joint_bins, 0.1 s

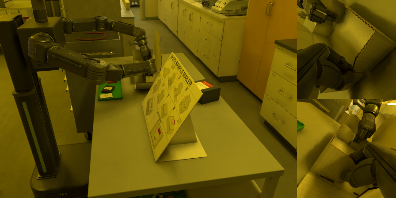R joints 73 36 -86 71 135 -54 -69, 564 -76 31, -8 35 -94, 15 93 33, 0, tips 11 38 103, 20 45 105, 6 48 104, -8 36 47, -18 35 43. L joints 85 37 -94 74 110 -54 -67, 612 141 44, 25 9 -96, 0 100 9, 0, tips 12 -34 104, 20 -42 105, 5 -43 105, -8 -36 47, -18 -35 42. Torso joints 694. Base. Camera 404 -1365 621, 12 86 -49, 99 -15 -2

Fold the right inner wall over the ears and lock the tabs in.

128 127 128 129 127 129 130 0 128 128 128 128 128 128 128 128 128 128 128 128 128 128 128 128 128 128 128 128 128 128 1 128 128 128 128 128 128 128 128 128 128 128 128 128 128 128 128 128 128 128
